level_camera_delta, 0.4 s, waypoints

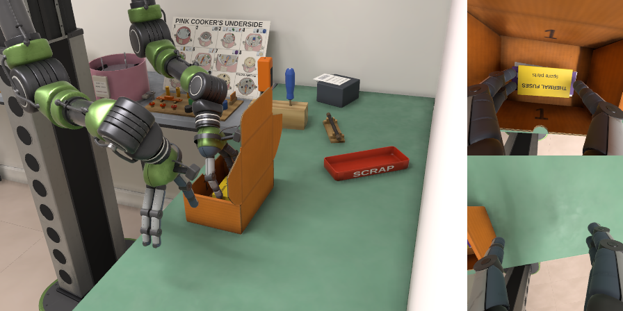R -148 560 771, 8 99 -11, -46 -6 -89, 126, tips 0 -76 146, 12 74 147, -12 74 147. L -48 632 1019, 29 95 -12, -38 0 -92, 91, tips 0 54 146, 12 -53 147, -12 -54 146. Base. Camera 696, -2 48 88, 100 5 0

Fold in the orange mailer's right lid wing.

R591490471501502508500t500500500i500500500m500500500 L480448539512530509535t500521500i500482501m500483501 B500500500
